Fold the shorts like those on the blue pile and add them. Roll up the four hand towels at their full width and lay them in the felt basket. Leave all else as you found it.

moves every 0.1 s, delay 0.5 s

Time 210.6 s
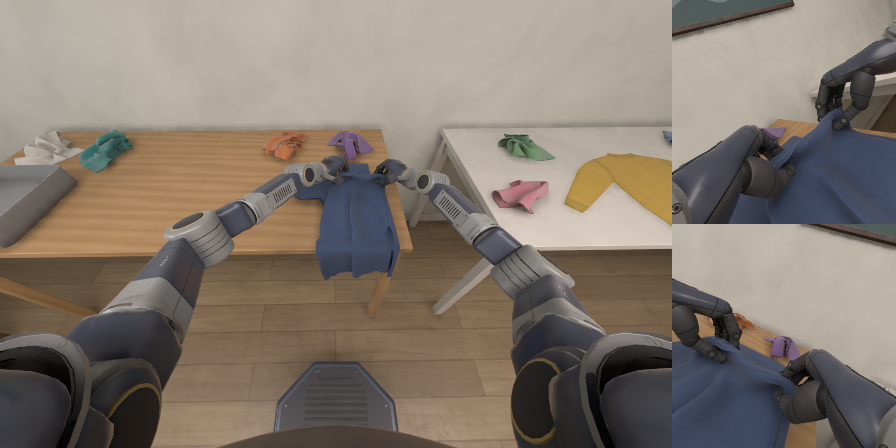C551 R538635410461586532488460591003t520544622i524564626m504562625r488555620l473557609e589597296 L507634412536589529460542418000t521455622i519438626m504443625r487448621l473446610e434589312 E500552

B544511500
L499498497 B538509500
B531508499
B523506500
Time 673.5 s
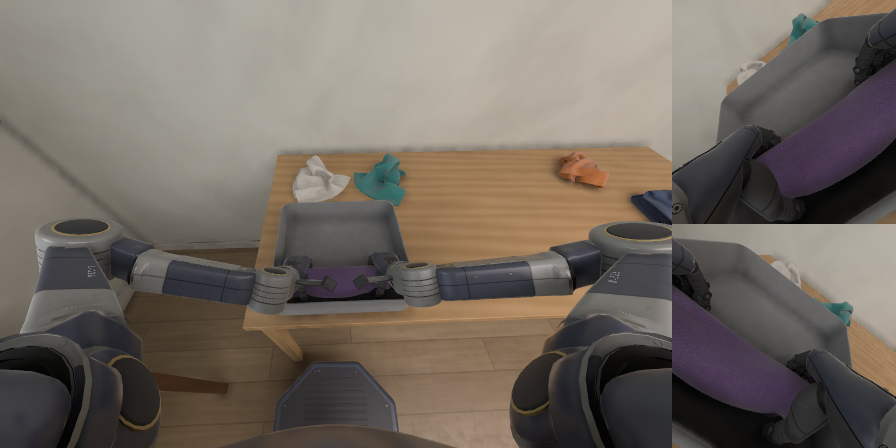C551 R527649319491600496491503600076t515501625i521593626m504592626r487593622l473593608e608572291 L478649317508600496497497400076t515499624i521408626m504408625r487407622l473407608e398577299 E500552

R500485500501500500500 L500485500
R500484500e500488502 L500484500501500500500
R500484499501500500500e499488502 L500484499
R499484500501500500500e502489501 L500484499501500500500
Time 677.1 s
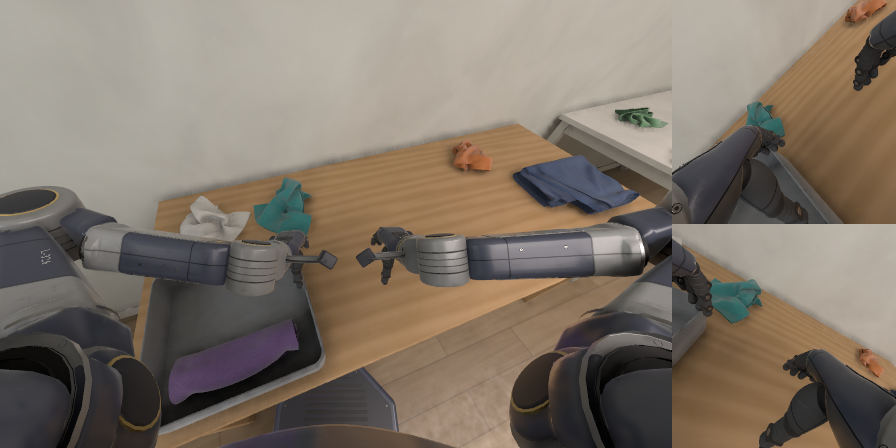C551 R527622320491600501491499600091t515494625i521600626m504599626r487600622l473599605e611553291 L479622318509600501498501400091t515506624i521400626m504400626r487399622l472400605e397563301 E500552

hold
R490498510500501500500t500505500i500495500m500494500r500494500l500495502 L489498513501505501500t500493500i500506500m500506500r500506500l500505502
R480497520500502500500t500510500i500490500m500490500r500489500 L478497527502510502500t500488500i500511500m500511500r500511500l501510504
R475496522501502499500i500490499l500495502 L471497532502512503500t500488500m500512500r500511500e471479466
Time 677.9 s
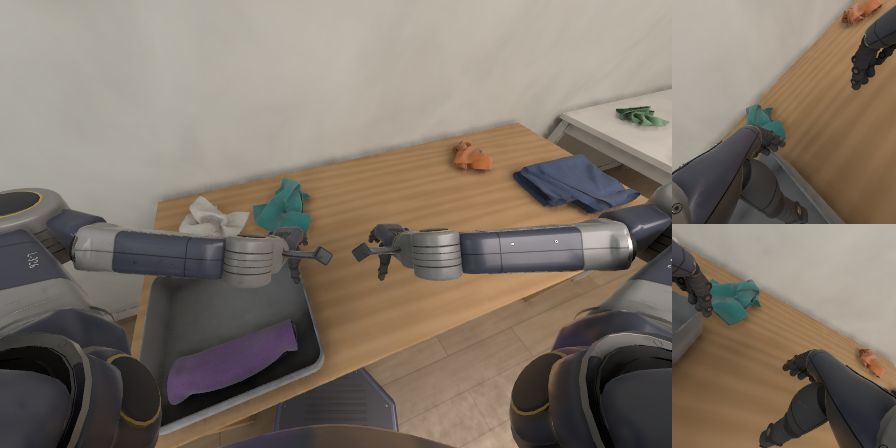C551 R524621323491600501492499600085t515497625i521597626m504597626r487597622l473595607e608554292 L475621322507600501493502400085t515503625i521404626m504403626r487402622l472403606e393561298 E500552

R477496523t500502500i500498500m500499500 L473496531503512503500t501488500i500506500m500505500
R477496522501502499500t500504500i500498500m500498500 L473496531503512503500t500501500i500500499m500502500
R477497522501502499500t500508500i500496500m500496500r500493500l500494501e473498514 L474496530502512502500t500501500i500505500m500505500r500504500l499500499e499492495
R475501520501502500500t500506500i500493500m500492500l500493501e471500513 L477500530503512503500t500498500i500510500m500511500r500512500l499507499
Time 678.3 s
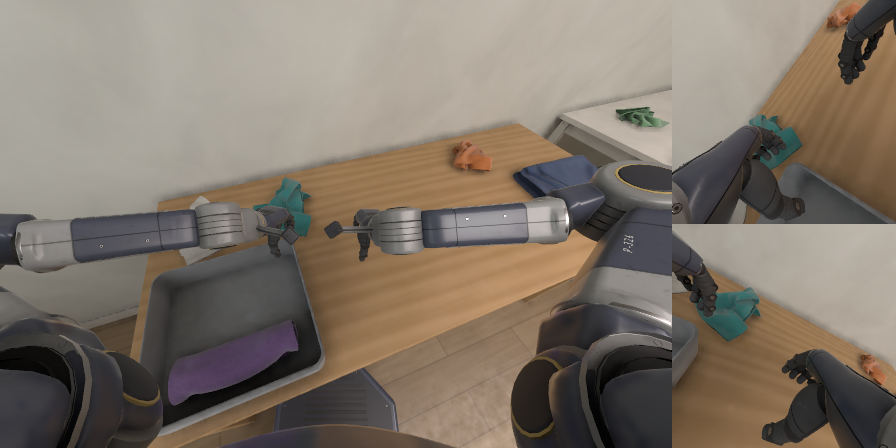C551 R514620334492600502495498600075t515502625i521593626m504592625r487591622l473591609e598555303 L464620336503600503475504403070t515494625i521409626m504409626r487411622l473411609e383552285 E500552

R473505519501502500500t500500499i500499500m500499500r500493500e470505512 L482504530503512503500t500497500l499506499e500503503
R472507518501502500500t500506499i500496499m500497499r500494500l500495500e468508511 L485507529503512503500t500497500i500509500m500506500r500505500e502520510
R473507518501503500500t500503500i500495500m500495500r500495500l500496500e468508510 L485507529503512503500t500497500m500503500r500503500e500530509
R472507518t500504500i500496500m500495500r500496500l500496500e466507508 L484508528502513503500l500501500e503530511
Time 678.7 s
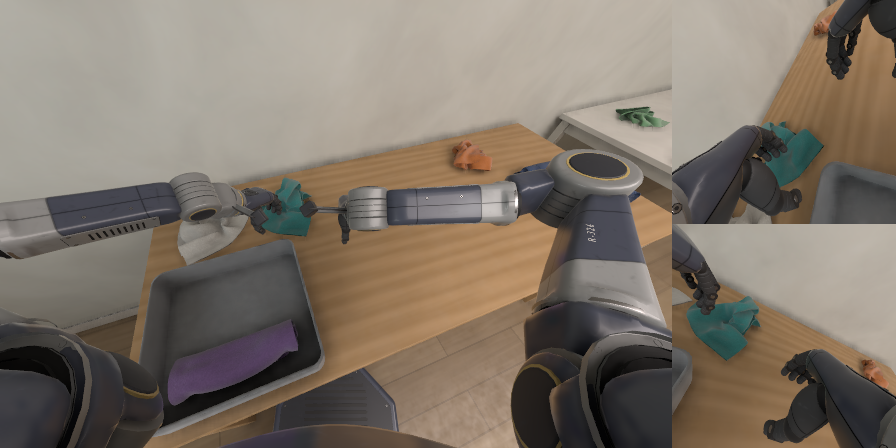C551 R504619344493600502499497600067t515507625i521588626m504589625r487590622l472592608e587556310 L452619351500600506457506410059t515487625i521413626m504414626r487412622l473415610e381544279 E500552

R472507518501502500500t500501500i500496500m500495500 L484508529502513503500t500496500
R472506518502502500500t500506500i500497500m500499500 L485507529503512503500t500496499i500502499m500502499l500501500
R473507518502502500500t500501500i500498500m500498500 L484507529503512504500t500498500i500500499m500500499
R473507518501502500500t500505500i500497500m500498500e465507501 L484507529503512504500
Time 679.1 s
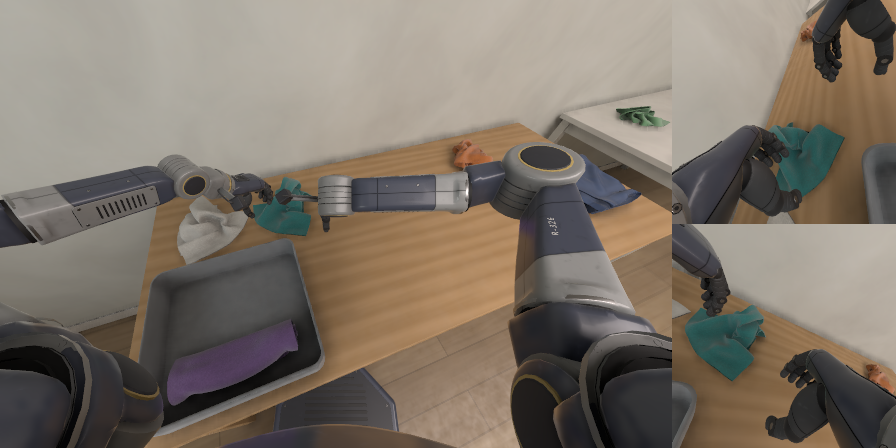C551 R493620352494600503501497600058t515511624i521584626m504584625r487582622l472584609e573556316 L444620363498599510444507418047t515486625i521423626m504424626r487423622l473422610e381547280 E500552

R474508517501502500500t500498500i500501500m500499500e466507499 L486508527503512503500m500499500
R481516511i500501500e473510498 L490516520502507502500
R490524505501501500500 L495524513
R495526502 L497527510
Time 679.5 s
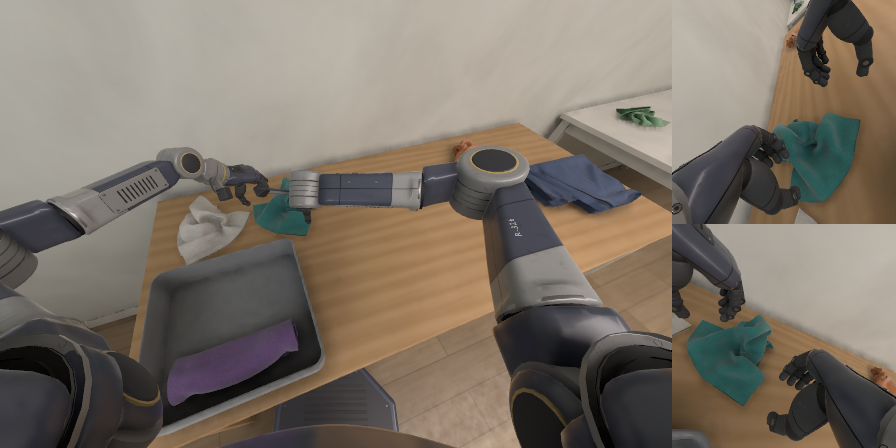C551 R480624361495600504505496600047t515516624i521578625m504578625r487578622l472580609e559560319 L437624376496599513429507430042t515482625i521426626m504425626r487425622l473422610e384560285 E500552

R496525501 L498525508
R497516501 L499515504
hold
hold
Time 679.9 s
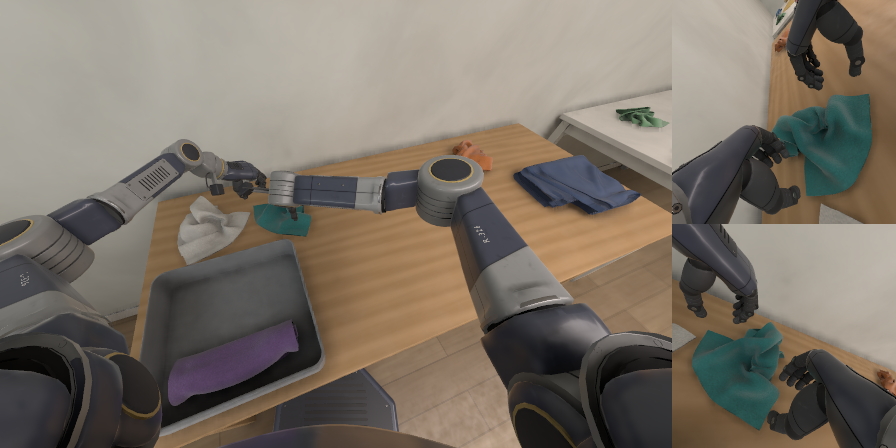C551 R469631368496600505508495600045t515517624i521578625m504577625r487578622l472580609e546564318 L430631389495598517419506442041t515481625i521425625m504425625r487425622l472422609e391570292 E500552

hold
hold
hold
R501499499
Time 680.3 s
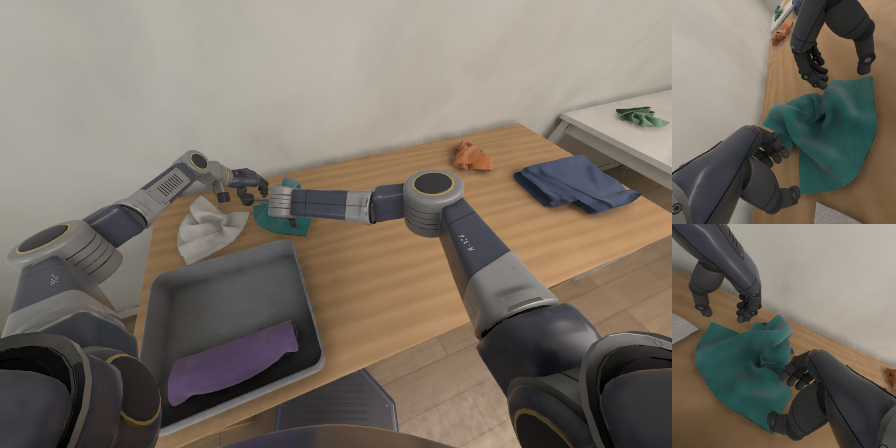C551 R467640369496600505508495600046t515517624i521578625m504577625r487578622l472580609e541570317 L429640392495598517419506442041t515481625i521425625m504425625r487425622l472422609e395577295 E500552

L502498499
hold
R502499499
L501499499
hold
R501504499t500505500i500495500m500495500r500495500l500496500 L502504499499502500500t500496499r500501500l500502500
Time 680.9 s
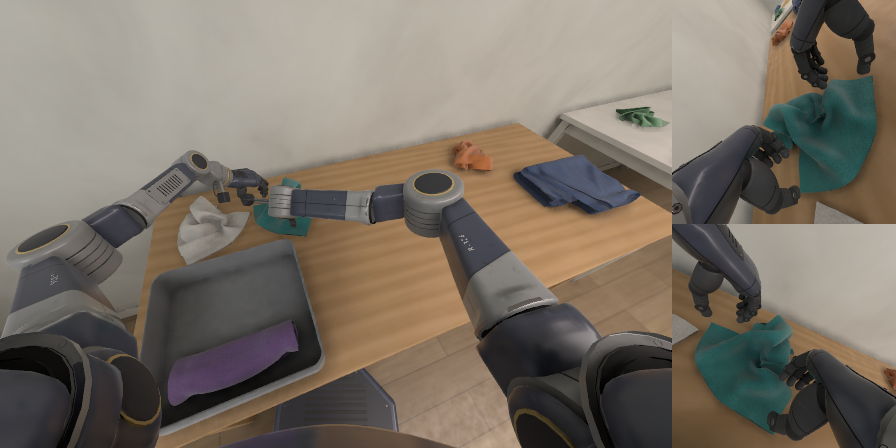C551 R467640369495600506508495600046t515517624i521578625m504577625r487578622l472580609e541570317 L429640392494598517419506442041t515481625i521425625m504425625r487425622l472422609e395577295 E500552

R502512499 L503512499497504499500t500492499i500502500m500501500e512505509
R504518498t500501500i500499500m501500500r500495500l500496500 L504517499496505498500t500497499i500500501m500500501l500501500e516507511
R504520498499501500500t500505500i500497500m500499500l500498500 L503519499496505498500t500495499i500502500m500501500
R503519499t500501500i500499500m500499500e496508497 L503518498497504499500t500504500i500501500m500501500
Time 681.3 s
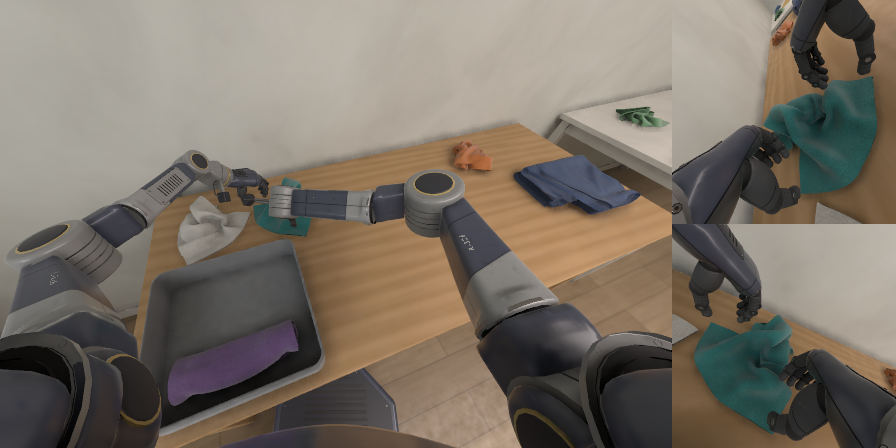C551 R467640369495600506508495600046t515517624i521578625m504577625r487578622l472580609e541570317 L429640392494598517419506442041t515481625i521425625m504425625r487425622l472422609e395577296 E500552

R502517499t500505499i500496499r500495500l500494500e496507497 L502517498i500501500
R501512499t500499500i500499500r500500499l500499500e498506497 L501512498
Rr500501500e499504498
Ri500501501l500503500 L501502499500500500500t500502501
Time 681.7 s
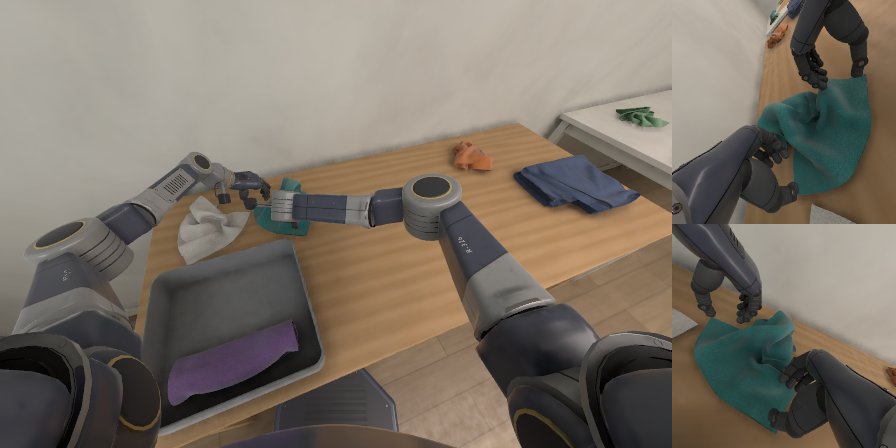C551 R468644369496600506508495600038t515520624i521574625m504573625r487574622l472576609e541572317 L430644392497599514416505446035t515476624i521426625m504426625r487426622l472424609e399578298 E500552

R501504498 L501502499
Li500499500
Rt500503500i500498500r500494500l500494500 Lt500498500i500502500m500501500r500507500l500506500
Rt500509499i500496499m500498500 L500502499500499500500t501491498i500506499m500503499l500507500
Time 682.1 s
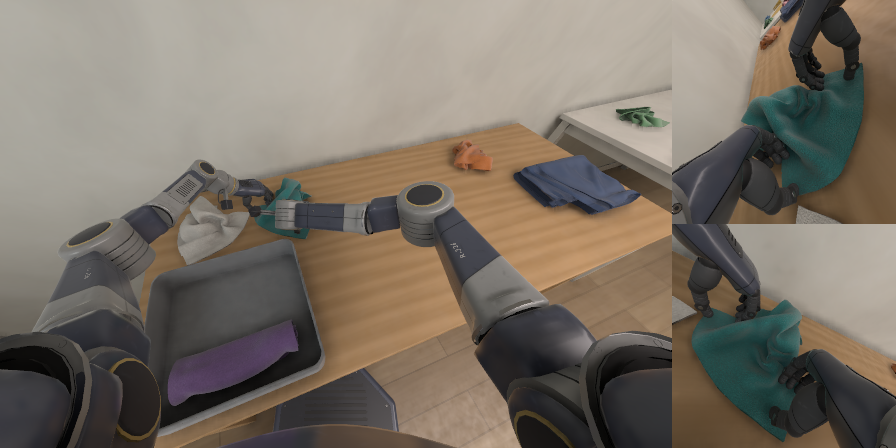C551 R468651370495600505509495599033t515523624i521571625m504572625r487570622l472572609e539575316 L431652392498599511414504449037t515478624i521427625m504426625r487426622l472424609e404582301 E500552

R501504498499499500500t501514497i500493498m500497499 Lt501485497i500509498m500504499
Rt501517496i500490498m500495499r500497500l500497500 L501501499500499499500t502484496i500509498m500505499
R501503496r500498500 Lt501488498i500507499r500502500l500502500
R501503496500499500500i500493499m500497500r500498500l500498500 L500500498501498500500t501493499i500505500m500504500r500503500l500503500
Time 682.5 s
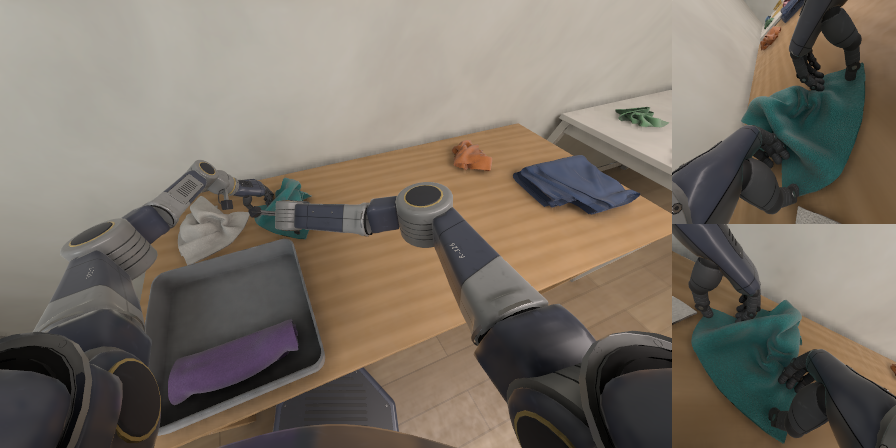C551 R468651370496600506509494599035t515521624i521572626m504572625r487573622l472575609e539576316 L431652392498599511414504449037t515479624i521427625m504426625r487426622l472424609e404582302 E500552

Rt500504499i499493499m500497500r500497500l500497500 L500500498501498500500t500495500i500505500m500503500r500504500l500504500
Rt500503499r500497500 L500500498500498499500t500496499i500505499m500504500r500504500l500504500
R501503496500499500500i500494499m500498500r500497500l501497500 L500500498500498499500t500495499i500506499m500504500r500504500l500504500
Rt500503499i500495499m500498500r500497500l501497500 L500500498501497500500m500504500r500504500l500504500
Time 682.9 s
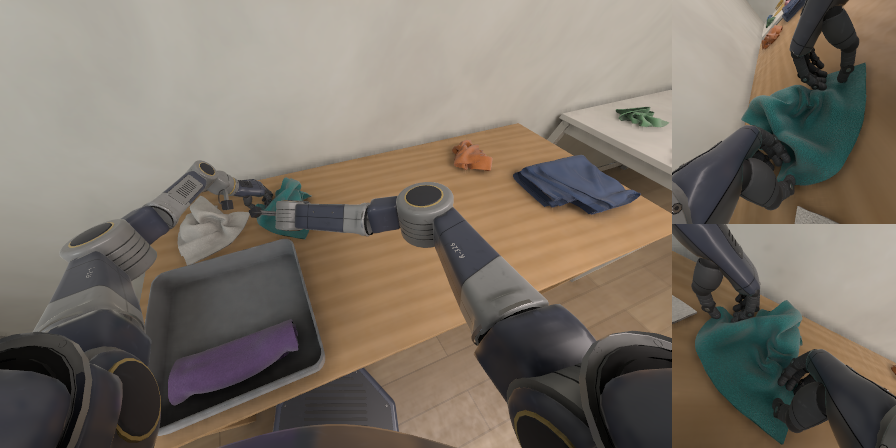C551 R468651370496600506508494599016t516537621i521566624m504568624r487566622l472568610e539576316 L431652392499599511415505447017t516465621i521435624m504431624r487433622l472431609e404583301 E500552

R501502497500499500500i500495499m500498501 L500500498501497500500t500496499i500504499m500503500
R501502497500498500500 L500500498501497499500t500495499i499505499m500503500r500503500l500503500
R501502497500498500500t500503500m500498501r500499500l500499500 L500500499501497499500i499506499m500503500r500503500
R500502497500498500500i500496499r500498500l500498500 L500499499501496499500l500502500
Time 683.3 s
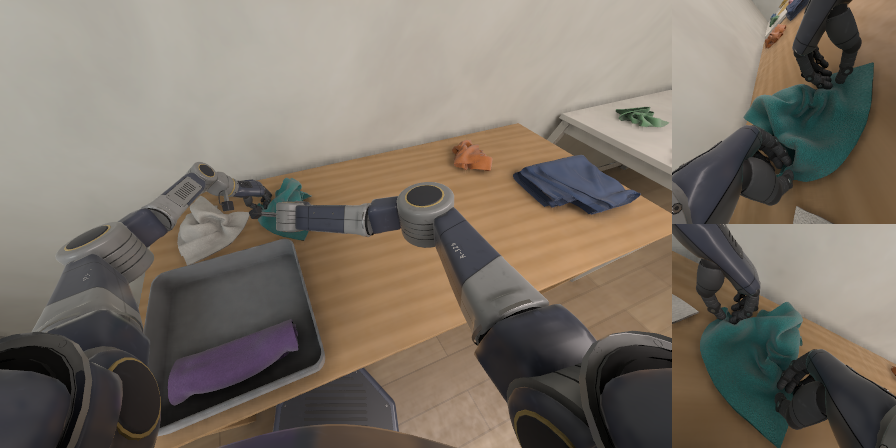C551 R468651370496600507507493599006t516542620i520561624m504564623r487563622l472565610e540576316 L431652392500599512417506445007t516459621i521440624m504435624r487437622l472435609e403583300 E500552

R500502497501498500500t500503500i500495499m500498500 L500499499501495499500t501494497i500507498m500503499r500503500l501503500
R501502496501498500500t500504499i500495499m500498500r500498500l500498500 L500500498501495499500t501493497i500507498
R501502496501498500500i500495499m500498500r500498500l500498500 L500500498502494498500
R501502497502497500500t500504499m500498500r500498500l500498500 L500500498502493498500i500507498m500502500
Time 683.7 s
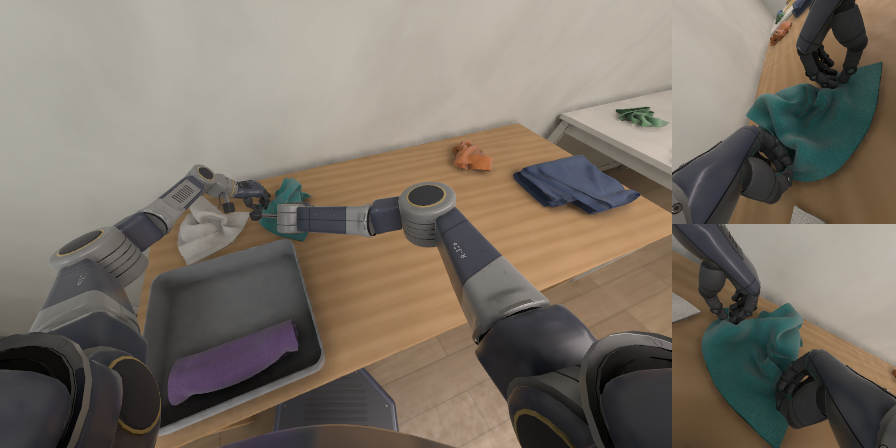C551 R468651370495600509505492600002t516543620i521559624m504562624r487561622l473563610e541576316 L430652392501599513419508441003t516458621i521441624m504439624r487441622l472439609e401584298 E500552

R501502497502497500500i500495499m500497500 L501499498502494498500t501492498l500501500
Rt500504499r500499500l500499500 Lr500501500
Ri500495499r500498500l500498500 L501500499500499500500i499508498
Rt500505498i499494498m500497499 Lt501491497m500503499r500502500l500501500
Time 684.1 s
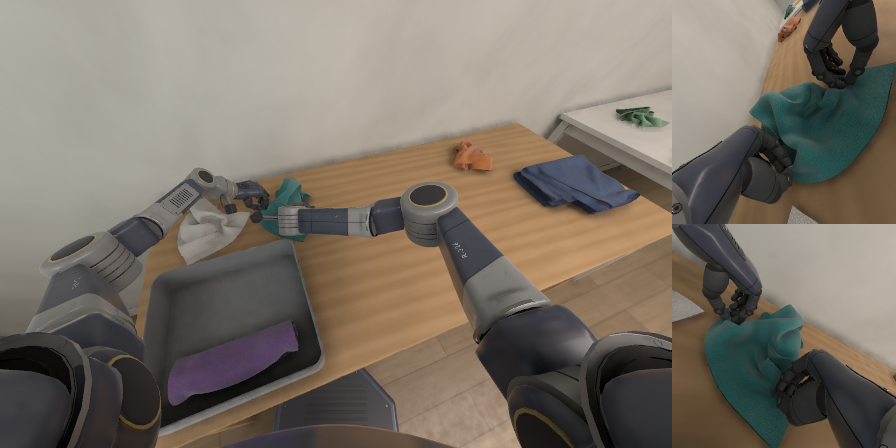C551 R468651369495599510502490599000t516545620i521557624m504560624r487558622l473560610e541576316 L430652392501599515424511436002t516458621i521442624m504442624r487444622l473442609e399584296 E500552

Rr500498500l500498500 Li499509497
Lm500503499l500502500
Rt501504499 Li500509497r500501499
hold
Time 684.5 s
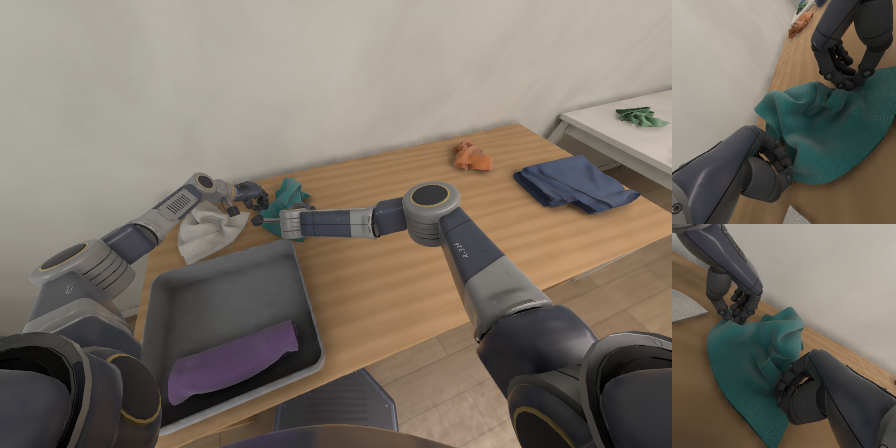C551 R468651369495599513500487599000t516546621i521556624m504559624r487557622l473559610e543576317 L430652391503598517429514431001t516458622i521442625m504442624r487444622l473443609e396586293 E500552

Lt501490496
R501502498i500494498m500498500r500499500l500499500 Lm500503499
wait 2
R501499500496502500500t502505498
R502496502493504501500 Lr500501500
R502494503492505501500
R502492503493505500500e495494500
R501493499498504500500t501501500i500496499m500500501r500501500l500501500e494494501 Li499509497
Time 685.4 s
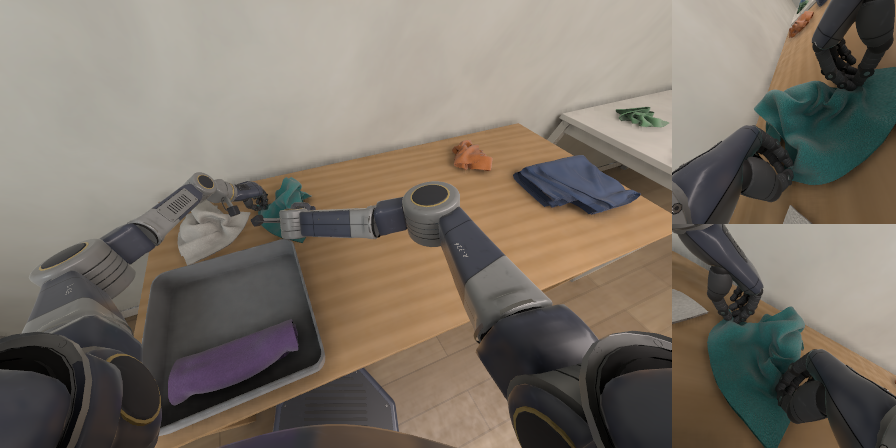C551 R468651369495599513500487599000t515547620i521556624m504556624r487554622l472556610e543576317 L430652392503599517429514431000t516458622i521443625m504443624r487447621l473445609e396586293 E500552

R500496496504502500500t500491502i500502500m500504501r500506500l500506500
R500498495504501500500t500485504i500506501m500507502r500508500l501506499
R501499495501502500500m500506501r500508500l500506500
R500500496t500488502i500508501m500507501r500508500l500507500
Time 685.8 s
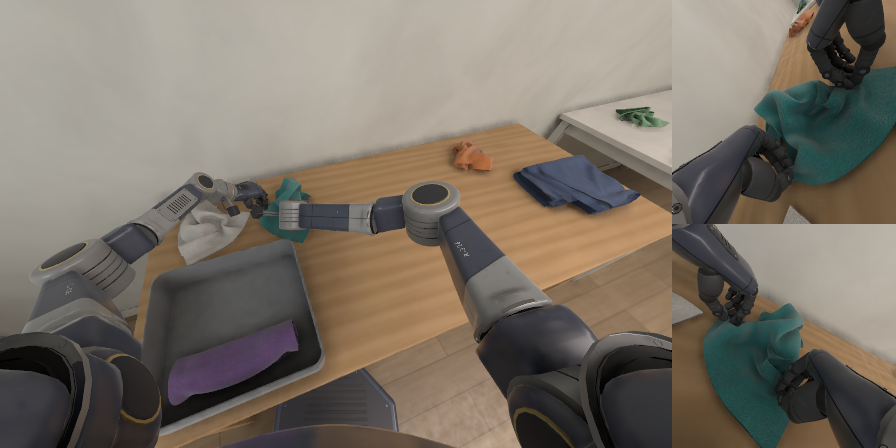C551 R469650370495600505504495600000t515547620i521556624m504555623r487553622l472555610e542575317 L430652391503599517429514431000t516458622i521443625m504443624r487448621l473445609e396586293 E500552

R500500496i500504500m500503500r500504500
R501500496500501500500t500493500i500506500m500506500r500506500l500508500
R501500496t500497500i500503500m500502500r500502500l500504500
R500500495t500494500i500506500m500506500r500506500l500507500
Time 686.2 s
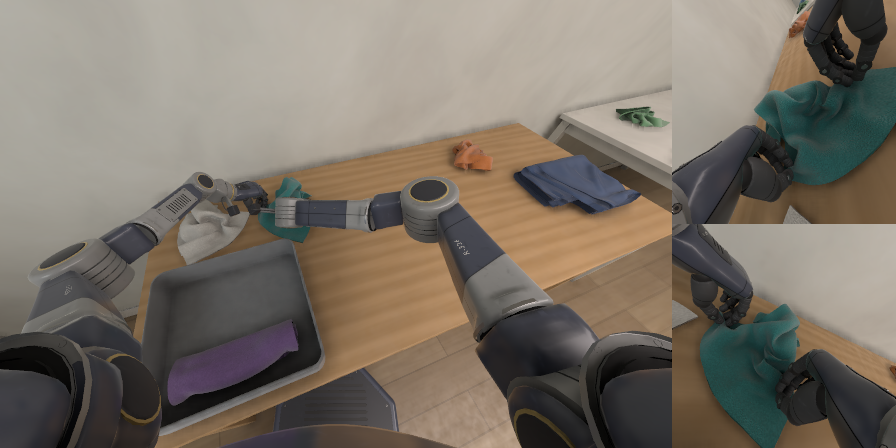C551 R469648369495600506509494599002t515541622i521557624m504559625r487558622l473560609e541573317 L430652391503599517429514431000t516458622i521443625m504443624r487448621l473445609e396585293 E500552

R500499495t500497500i500503500m500503500r500503500l500503500
R500499496500501500500t500493500i500507500m500507500r500507500l500507500
R501499497t500496500i500503500m500503500r500503500l500503500
R501500496t500493500i500507500m500507500r500507500l500506500
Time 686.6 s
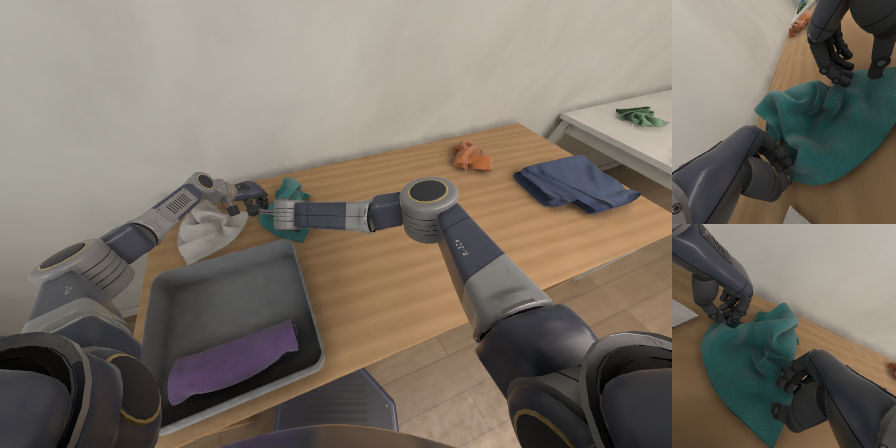C551 R468648368495600506510494599021t515529624i521565625m504565625r487565622l473567609e541573317 L430652391503599517429514431000t516458622i521443625m504443624r487448621l473445609e396585293 E500552

R501501496l500504500
R501503497503500500500
R500506497505500499500
R500507498505500499500
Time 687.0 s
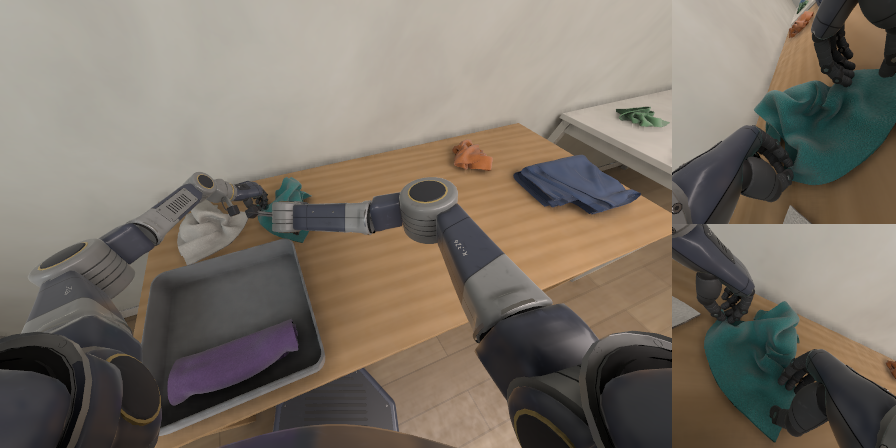C551 R468648366495600506511495599032t515524624i521570625m504570625r487571622l472573609e540574317 L430652391503599517429514431000t516458622i521443625m504443624r487448621l473445609e396585293 E500552

R501505499504500500500
R501503498
hold
R501502499
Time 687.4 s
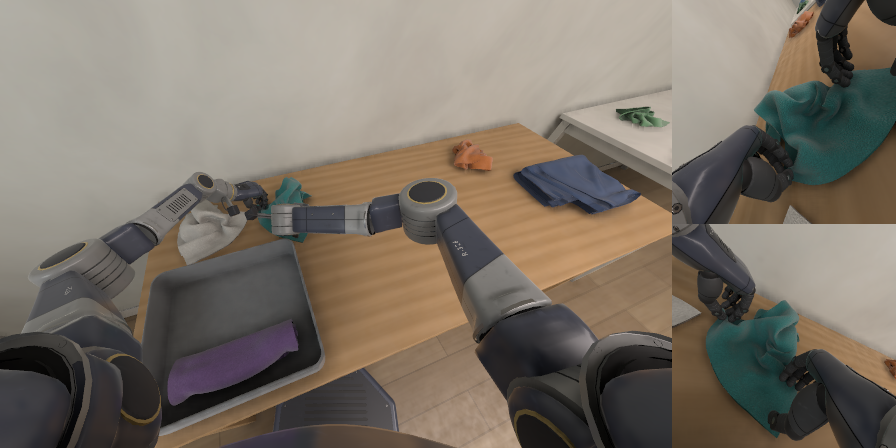C551 R468649365495600508512493599045t515517624i521577625m504577625r487577622l472579609e540574317 L430652391503599517429514431000t516458622i521443625m504443624r487448621l473445609e396585293 E500552

Rt501499500
hold
R501502500498500500500
R501502500496500500500t500501501i500497501m500497500r500498500l500498500
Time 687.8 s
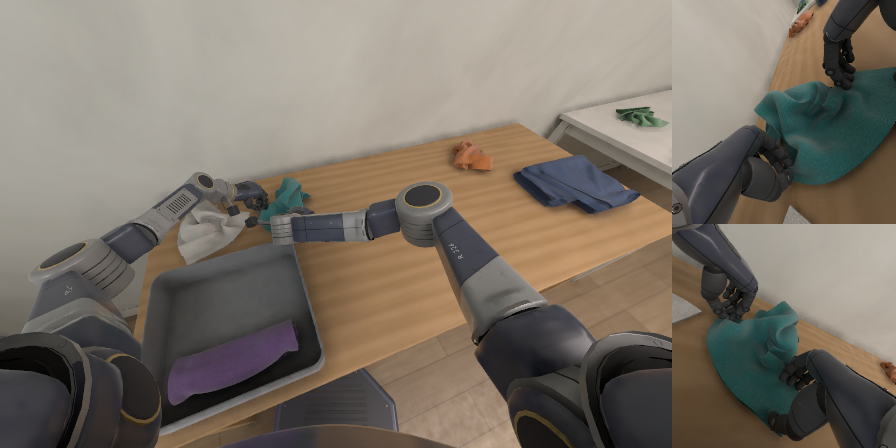C551 R468651365496599513512487598045t515517624i521577625m504577625r487578622l472579609e539575316 L430652392503599517429514431000t516458622i521443625m504443624r487448621l473445609e396585293 E500552

R501502500t501506500i500497500m500498500r500495500l500495500
R501502500t501513498i500494499m500497499r500495500
Rt501519496i500491498m500495499r500495500l500495500
R501502499t501516497i500491499m500495499r500496500
R501502500500499500500m500495500r500496500l500497500
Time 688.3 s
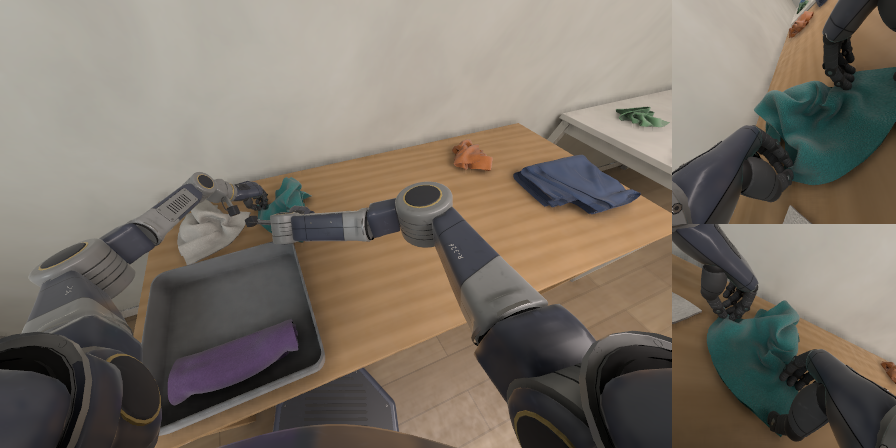C551 R468651365496599511511489599045t515517624i521577625m504577625r487578622l472579609e539576316 L430652392503599517429514431000t516458622i521443625m504443624r487448621l473445609e396585293 E500552

Rt500506499i500494499m500495500r500496500l500496500
Rt500505499i500493499m500495500r500495500l500495500
R501502499500499500500m500495500l500495500
R501501500t500504499i500494499m500496500r500496500l500496500
